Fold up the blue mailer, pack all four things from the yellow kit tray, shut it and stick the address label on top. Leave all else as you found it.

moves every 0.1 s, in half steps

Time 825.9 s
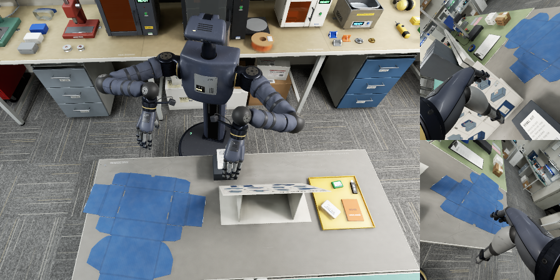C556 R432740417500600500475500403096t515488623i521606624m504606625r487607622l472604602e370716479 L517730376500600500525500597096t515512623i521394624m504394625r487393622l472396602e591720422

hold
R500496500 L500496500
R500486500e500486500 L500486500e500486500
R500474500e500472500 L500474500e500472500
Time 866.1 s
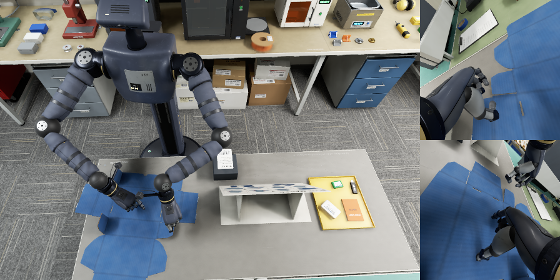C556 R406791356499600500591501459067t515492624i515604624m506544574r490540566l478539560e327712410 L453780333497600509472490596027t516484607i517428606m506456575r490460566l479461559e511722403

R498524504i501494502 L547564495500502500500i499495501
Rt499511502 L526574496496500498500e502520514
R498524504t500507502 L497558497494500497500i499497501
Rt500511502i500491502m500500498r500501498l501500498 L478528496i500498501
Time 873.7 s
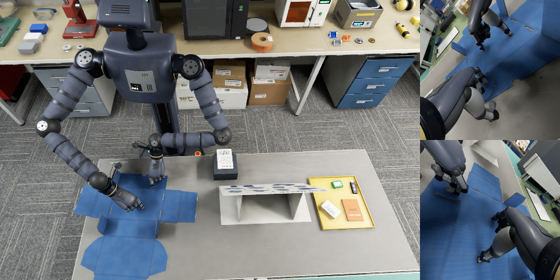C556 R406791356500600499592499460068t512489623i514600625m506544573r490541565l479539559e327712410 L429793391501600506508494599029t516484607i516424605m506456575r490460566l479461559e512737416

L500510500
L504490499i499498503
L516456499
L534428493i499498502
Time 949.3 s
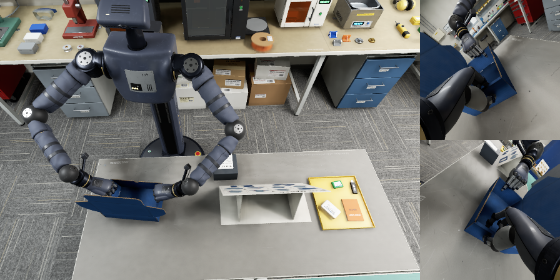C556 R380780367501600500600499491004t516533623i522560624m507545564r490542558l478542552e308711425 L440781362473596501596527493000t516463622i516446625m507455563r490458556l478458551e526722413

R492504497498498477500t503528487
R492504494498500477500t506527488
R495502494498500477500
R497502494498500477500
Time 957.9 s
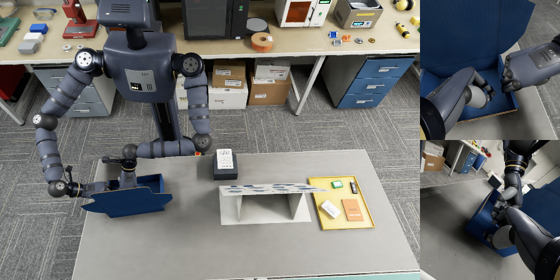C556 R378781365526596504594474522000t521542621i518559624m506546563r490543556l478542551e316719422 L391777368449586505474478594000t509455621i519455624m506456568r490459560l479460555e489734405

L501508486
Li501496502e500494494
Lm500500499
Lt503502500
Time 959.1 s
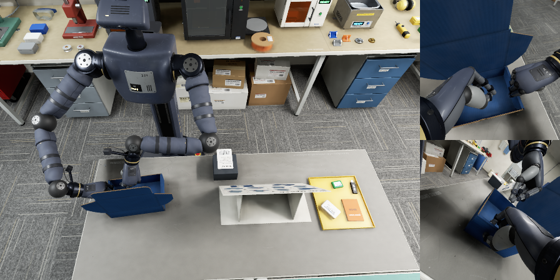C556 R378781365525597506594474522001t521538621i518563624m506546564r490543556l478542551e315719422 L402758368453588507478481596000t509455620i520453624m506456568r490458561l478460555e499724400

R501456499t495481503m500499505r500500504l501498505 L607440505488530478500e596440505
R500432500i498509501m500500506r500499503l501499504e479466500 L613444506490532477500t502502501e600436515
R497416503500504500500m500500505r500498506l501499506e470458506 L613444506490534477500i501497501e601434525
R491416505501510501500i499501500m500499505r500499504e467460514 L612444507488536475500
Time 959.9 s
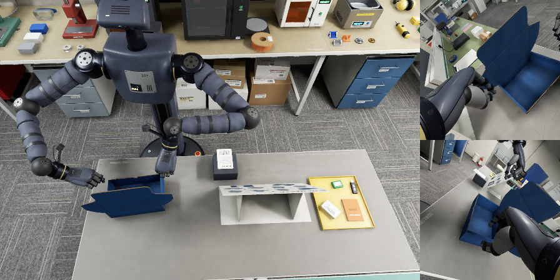C556 R371755369520598502598480491025t515519624i515575626m506544574r490541565l478539559e298703434 L451733370488599504522499597000t510455620i519452624m506456568r490458561l479460555e540698415

R453466526504558510500r500499501 L614448510491520481500t504483492i506518491m500500497r500499497l500500498
R453464526507558510500 L616450511494512487500t505495498i505502499l500500498
R453464526507558510500 L617454513498500491500t503507504i502487507m500500497r500499497l500499498
R453464526505558512500 L618456514499490496500t503510505i502486507m500500497l500499498
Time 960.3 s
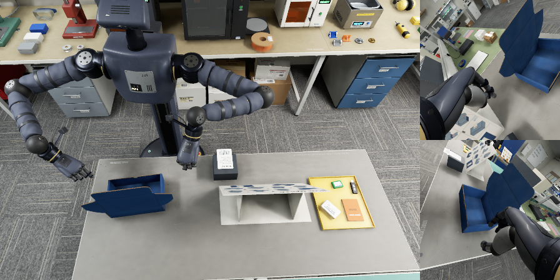C556 R360747375512599498586489450025t515519624i515575626m506544574r490540566l479539560e289694450 L476722372499600500531501595000t510448617i521460621m506456566r490458558l478459553e554688435

R452464524505558512500 L618458517500484497500m500499499r500500499l500499499
R452464524507558510500 L619458519501482499500m500500501r500501502l501500501
R454466523507558510500 L618458517500482500500i500499500m500500503l501501502
R456466520504556510500 L618458517500480500500t502492497i502509496m500501503r500501503l501501503
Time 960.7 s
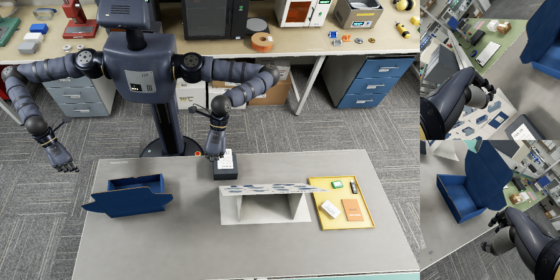C556 R350739380503600499558497419025t515519624i515575626m506544574r490540566l479539560e285688463 L502713375500600499519501598000t510457621i521451625m506456566r490458558l479459553e561681458

R472478514503536506500 L618458517500480500500t503480491i504519489m500500501r500500501l500500501
R488492505503514503500 L614460516500482500500t504477489i503519488m500499498r500499498l500499499
L573474509t503490495i501508494m500500497e499498538
L528490501501496499500t503502502i503493504m500500497l500499498e500504508
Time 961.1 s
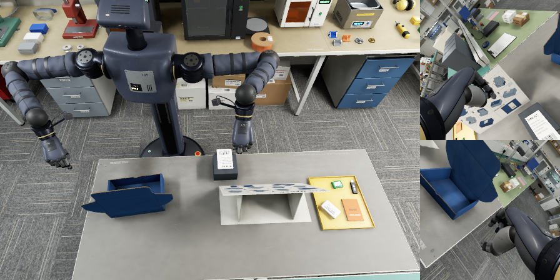C556 R346736382500600500544500410025t515519624i515575626m506544574r490540566l479539560e284686466 L524705379499600499507501600000t508447617i520465618m506455566r490458558l478459553e561678473

Lt503511505i502484507m500500497r500499498l500499498
Lm500500499l500500499
Lm500500501r500500501l501501501
Lt501504502m500501503r500501503l501501502
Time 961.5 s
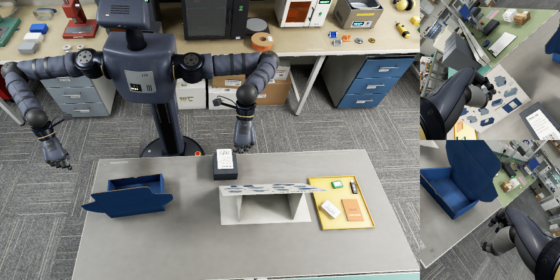C556 R346737382500600500544500410025t515519624i515575626m506544574r490540566l479539560e284686466 L524705378500600500507500600000t510455621i522451624m506455564r490457556l478458551e561678472

R501498501 L500500503m500501503l501501503
R501498504 L500500506t500508502i499493501m500501510r500502508l500502507
R500498506 L498498507t501504502i498497501
Lt502502502
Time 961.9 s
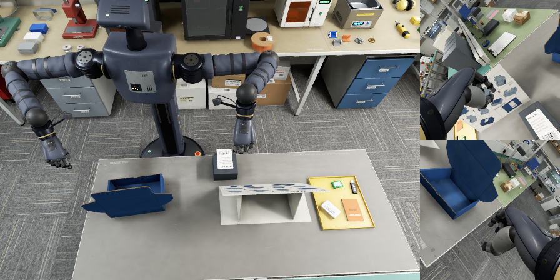C556 R346736382500600500544500410025t515519624i515575626m506544574r490540566l479539560e284686466 L524705379500600500507500600000t510461623i521445625m506457573r490460564l479461558e561678473

Lt502499501i498500501
Lt502497500i498502500
R501500499 Lt502497499i499503499
Lt503485494i501514493m500500498r500500498l501500499
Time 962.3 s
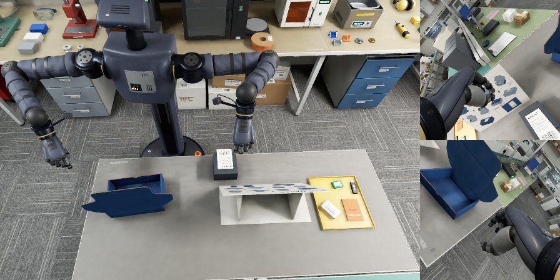C556 R346736383500600500544500410025t515519624i515575626m506544574r490540566l479539560e284686466 L524705379500600500507500600000t513459624i518447626m506457575r490460566l478461559e561678473

Lt504475488i504523487m500500497r500500497l501500497 B500500496
Li504522488m500500497 B500500489
Lt504486494i502513494m500500497r500500497l501500497 B500500480
Lt505496499i502503499m500500497r500500497l501500497 B500500473
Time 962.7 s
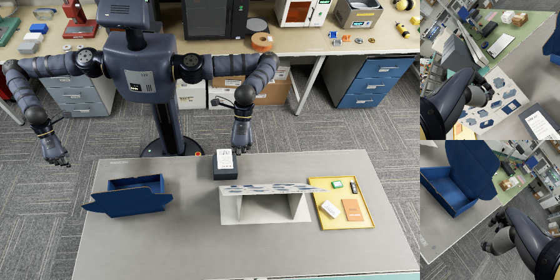C556 R343736385500600500541500409025t515519624i515575626m506544574r490540566l479539560e284686470 L521705376500600499509501600000t509453621i519452623m506457571r490460562l479461556e561678469

R499500501 Lt504506503i499493503m500500503r500500504l500500503 B500500466
R499500501 L499500499i496489505 B500500460
R499500501 B500500453
Lt504508502i500493502r499500501 B500500447
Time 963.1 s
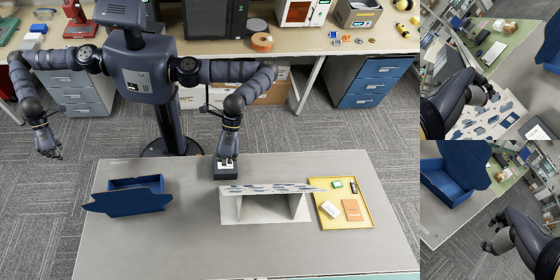C556 R332736395500600500531500405025t515519624i515575626m506544574r490540566l479539560e282686487 L507705366500600500521501598000t509453621i519452624m506457574r491460566l479461559e557678453

R499500501 L497498500t504505501i500495501m500500498r499500498l500500499 B500500441
Lm500500497r500500497l500500498 B500500436
R499500501 Lt503506501i500494502m500500497r500500497l500500497 B500500431
Lm500500497r500500497 B500500427
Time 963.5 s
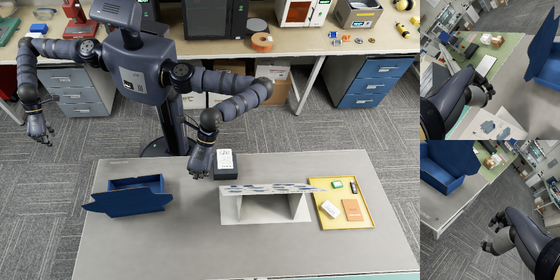C556 R315736414500600500512500401025t515519624i515575626m506544574r490540566l479539560e285686513 L482705352500600500539500592000t509453620i519453623m506457571r490460564l479461557e548678428

Li501494503m500500497r500499498l500499498 B500500424
Lr500499498 B500500421
B500500418
R500500503 L499500501t503489496i502512494 B500500416
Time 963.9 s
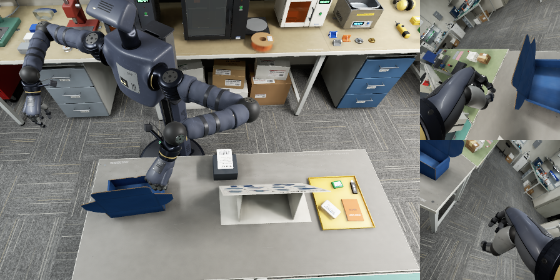C556 R301736441500600500489500401025t515519624i515575626m506544574r490540566l479539560e294686545 L448705342500600500559500580000t512458622i520447626m506456569r490459561l478460555e530678401

Lt504478490i503523487m500500499r500499498l500500499 B500500415
Lt504475488i502524486m500500497r500499497l500499498 B500500414
R500500500 L500500500t504488495i500512494l501499498 B500500414
Lt505500501i503498502m500500497r500499497l501499498 B500500416
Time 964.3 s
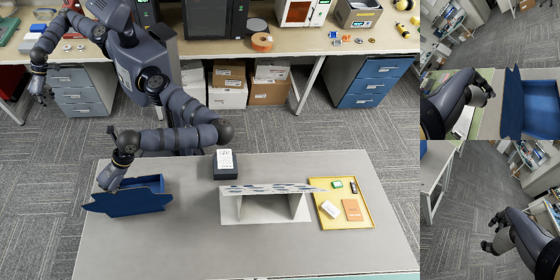C556 R293736474500600500464500407025t515519624i515575626m506544574r490540566l479539560e312685576 L410705341500600500578500563000t509448617i519461618m506456567r490458559l478459554e504678377

Lt504509504i501488507m500500497l500499498 B500500418
Lt504509504i502488506r500499498 B500500420
Lm500499500r499500500 B500500422
Lt502507502m500500502r500501502l501501501 B500500426
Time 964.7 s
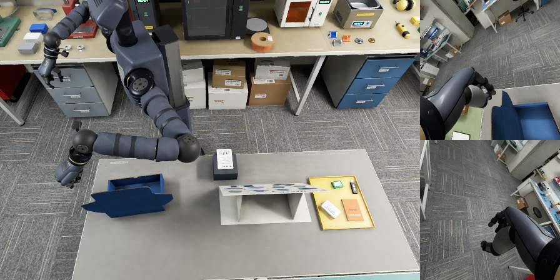C556 R293736506500600500443500418025t515519624i515575626m506544574r490540566l479539560e336685600 L375705348500600500591500543000t509453620i520452624m506456564r490457557l478458552e475678361

L503500500m500500503r500501503l501501502 B500500431
Lt501502501l501501502 B500500436
Lt502489496i501512495m500500502r500500502l500501502 B500500440
Lt504477490i503523488m500500501r499500500l500500501 B500500446
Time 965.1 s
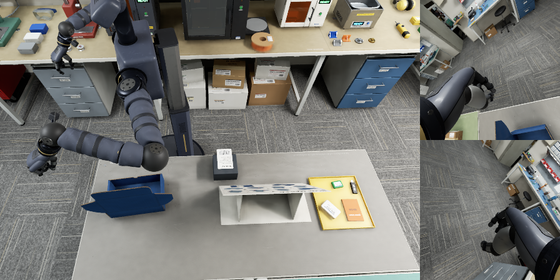C556 R298736531500600500428500431025t515519624i515575626m506544574r490540566l479539560e360685615 L349705361500600500597500524000t511456621i522449625m506456567r490458560l479459554e449678353

R500500497 Lt505475488i503524486m500500498r500499498l500499499 B500500452
Lt504489495i501511494m500500497l500499498 B500500459
L501500499t505500501i503498502m500500497r500499497 B500500466
Lt504508504i501488506m500500497l500499498 B500500473
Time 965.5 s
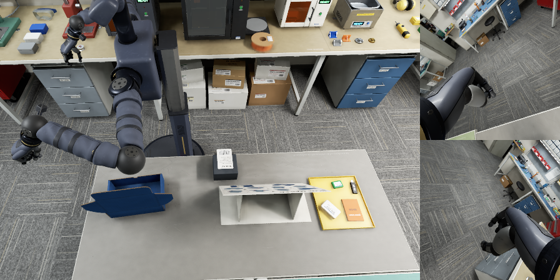C556 R305736547500600500420500441025t515519624i515575626m506544574r490540566l479539560e376686622 L333705371500600500599500512000t508448618i519460620m506456565r490457558l478459553e432678351

Lt504509504i502488505r500499498 B500500480
L501500499t502508503m500500501r500500501l501500500 B500500488
R499500499 L503500497r500501502l501501502 B499500495
Lm500500503r500501503 B495500499
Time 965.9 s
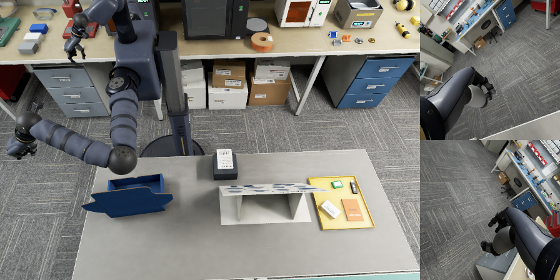C556 R307736551500600500417500444025t515519624i515575626m506544574r490540566l479539560e382686624 L329705375500600500600500507000t510454621i521450625m506456565r490458558l479458552e427678351

Li500499501m500500503r500501502l500501502 B487500501
L503498500t503491497i502510496r500501502l500501502 B476500501
Lt504479491i503522489m500500501r500500501l500501500 B467500501
Lt505475487i503524485m500500498r500499498l500500499 B458500500
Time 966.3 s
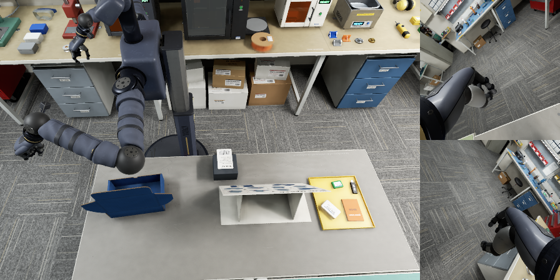C556 R316737552500600500417501444025t515519624i515575626m506544574r490540566l479539560e390686625 L337705375500600500600500507000t511451620i521455623m506456568r490459560l478460554e436678352

R506496500 Lt504487494i502512493m500500497r500499497l501499498 B451500500
Lt504499500i503499502m500500497l501499498 B444500500
Lt503508504i501488506m500500497r500499497l500499498 B439500500
Lt503509504i502488505m500500497 B434500500
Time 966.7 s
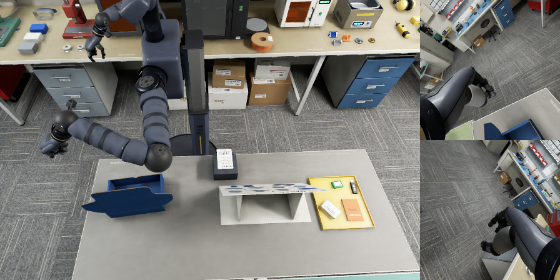C556 R339736553500600500417500444025t515519624i515575626m506544574r490540566l479539560e413686626 L361705377500600500600500508000t509449619i520458622m506455565r490458557l479459552e459678353

Lm500501500r499500500l500500501 B431500501
Lm500501502r500501502 B430499501
Lm500501504r500501503l501501502 B431500501
Lr500501503l501501502 B432500499
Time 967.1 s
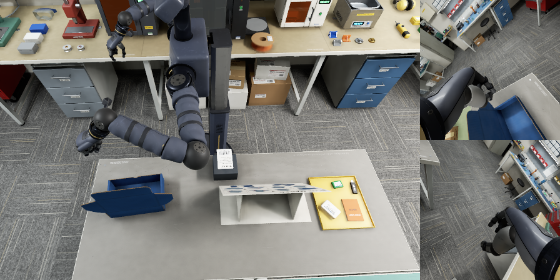C556 R369736555500600500418500443025t515519624i515575626m506544574r490540566l479539560e442686628 L392705379499600500600501508000t510455621i521449625m506456566r490458558l478459553e490678356

Lt502497499i501504499m500500502 B435500499
Lt503485494i501517492l500500501 B440500501
Lt504475487i505525486m500499499r500500499l500500499 B446500500
Lt504480490i506520489m500500497r500499497l500499498 B452500500
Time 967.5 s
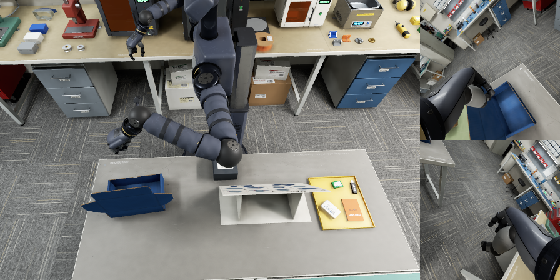C556 R395736557500600500417500444025t515519624i515575626m506544574r490540566l479539560e469686631 L418705381499600500600501508000t507450619i518457621m506456567r490459560l478460554e515678358

Lt505492496i505504498m500500497 B460500500
Lt503505503i502489506m500500497r500499497l500499498 B469500500
Lt503511505i502484507l500499498 B479500500
Lt501511505r500499499l500500499 B489500500
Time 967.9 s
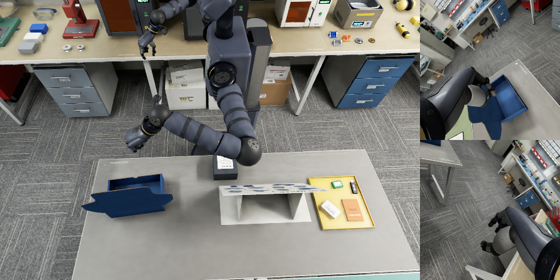C556 R409736559500600500417500444025t515519624i515575626m506544574r490540566l479539560e483686632 L432705382499600500600501508000t510449619i522455622m506455564r490457556l478458551e529678359

Lm500501501r500500502l501501501 B497500504
Lt501504502m500501503r500501503l501501503 B500500514
Lt501496499i500504498m500501504r500501503l501501503 B501500528
R500500497 L503500497t503484494i500517492 B500500543
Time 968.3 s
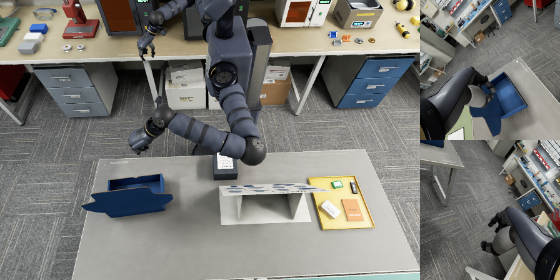C556 R407736554500600500420500440025t515519624i515575626m506544574r490540566l479539560e478686630 L436705379500600500599500512000t510456622i522448624m506456566r490458559l479459553e535678359

Lt505474487i504525486m500499500r499500500l500499500 B500500555
R502498496 L506500497t505480490i505520490m500500497r500499497l500499498 B500500564
Lt506491496i505505498m500500497 B500500570
Lt503504503i502491505m500500497l500499498 B500500574
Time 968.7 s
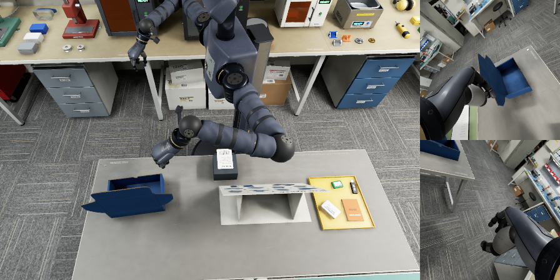C556 R399736531500600500432500427025t515519624i515575626m506544574r490540566l479539560e455686619 L460705364500600500596500529000t508447618i519462618m506455566r490457557l478459552e561677363

R500500500 L500500500t503510505i502486506r500499498l500499498 B500500575
Lr499500500l500500499 B500500572
Li499492503m500501501r500501502l501501502 B500500567
Lm500501503r500501503 B500500558
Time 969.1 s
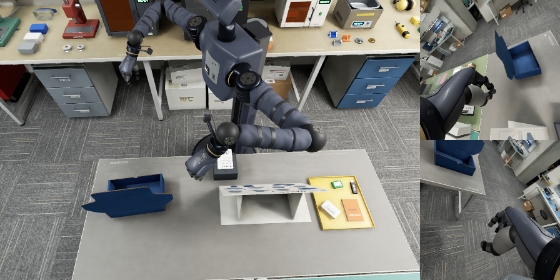C556 R395736503500600500449500414025t515519624i515575626m506544574r490540566l479539560e430686601 L490705353499600500587501549000t510454622i521450624m506455564r490457557l478459551e589677374

Lr500501503l501501503 B500500547
Lt502496499i501505498m500500503r500501502 B500500534
R498500504 L497498503t503484493i501517491 B500500520
Lt504475487i504525486m500500499r500500499l500500499
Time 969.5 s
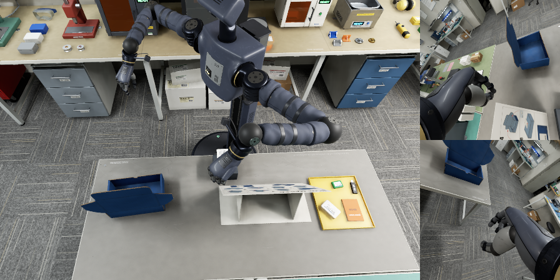C556 R395736489500600500459500409025t515519624i515575626m506544574r490540566l479539560e419686589 L506705350499600500581501558000t510454622i520451623m506456567r490459560l479460554e602677381

R498500504 L496500501t504482491i505518490m500500497r500499497l500499498
Lt505494498i505503499
Lt503506504i502488506m500500497r500499497l500499498
R501500499 Lt503510505i502486507l500499498
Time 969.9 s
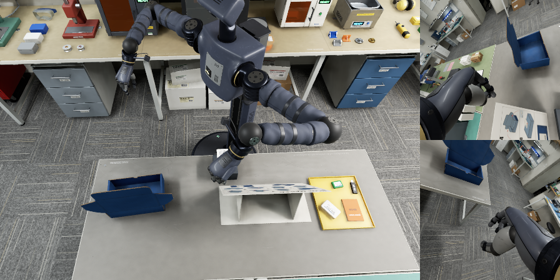C556 R394736489500600500459500409025t515519624i515575626m506544574r490540566l479539560e420686590 L505705350499600500581501558000t509448619i521459619m506455565r490458557l478459552e601678381

Lt501509504m500500499r499500500l501500500
Lm500501502r500500502l501501502
Lr500501503
Lt502493498i501507497m500501503r500501503l500501503
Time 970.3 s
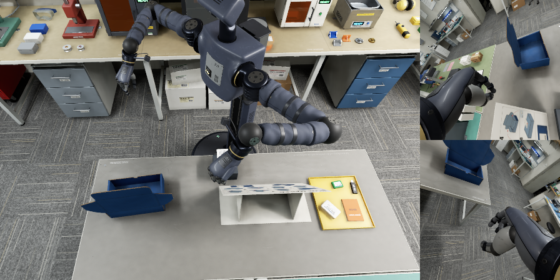C556 R395736489500600500459500409025t515519624i515575626m506544574r490540566l479539560e420686590 L505705350499600500581500558000t510456623i521449624m506456566r490458558l479459553e601678381

Lt503481492i502519490m500500501l500500501
R500502500 L500502500t504475487i504524486m500499499r500499499l500500499
R500514500e500514500 L500514500t504485492i504515492m500500497r500499497e500514500
R500532500e500532500 L500532500t504496498i504500500m500500497l500499498e500532500
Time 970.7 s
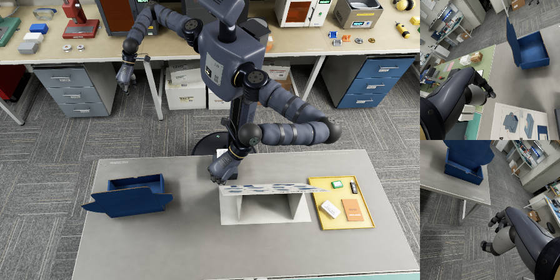C556 R395737489500600500459500409025t515519624i515575626m506544574r490540566l479539560e420687590 L505706350499600500581501558000t508446619i520463617m506455566r490458558l478459553e601678381

R500544500e500544500 L500544500t503506504i503488506m500500497r500499497l500499498e501542501
R500546500e500544500 L500546500t502509505i502486506l500499498e501544501
R500542500e500544500 L500542500m500501500r499500500l501500500e500546500
R500528500e500536500 L500530500m500501502r500501502l501501502e499538499
